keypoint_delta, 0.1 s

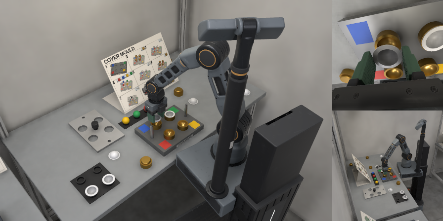R -41 992 1110, -1 100 0, 73 1 69, 49. Base. Camera 1967, 0 65 76, 100 -1 0

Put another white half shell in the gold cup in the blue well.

R499504500504500504497500498 B500500500
